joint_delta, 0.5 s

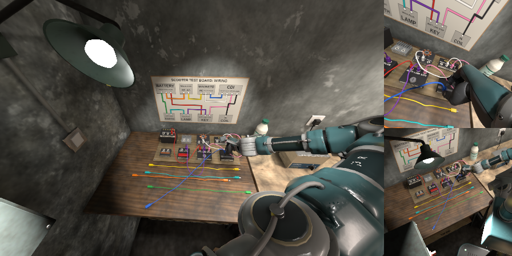R joints 60 107 -101 120 22 -38 114, 345 -494 139, 20 14 -97, 61 -79 1, 0, tips 15 37 124, 17 57 125, 7 45 63, -10 43 56, -22 41 51. Torso joints 839. Base. Camera 116 -60 718, 58 -47 -66, -63 -77 0

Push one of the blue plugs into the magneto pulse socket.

R446407555247572852458500t507530486i505470484m500500500r500499500l500500500 B500500500
